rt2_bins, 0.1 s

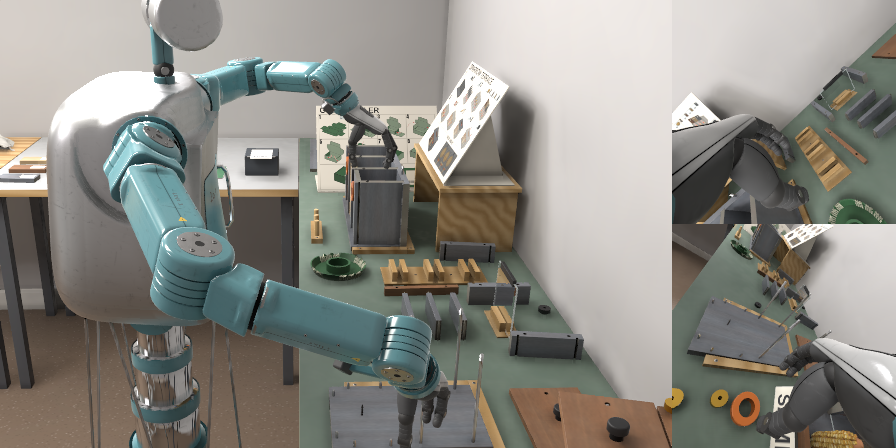R 467 -475 121, 0 0 -100, 58 82 0, 70, tips 15 4 125, 24 89 125, 6 89 126. L 459 312 302, 0 0 -100, -100 0 0, 60, tips 15 -10 124, 24 -84 126, 6 -84 125. Base. Camera 296 -1353 788, 5 93 -36, 100 -4 2

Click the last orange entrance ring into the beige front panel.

0 128 128 121 128 128 128 69 128 128 128 128 128 128 128 128 128 128 128 128 128 128 128 96 128 128 128 128 128 128 128 128 128 128 128 128
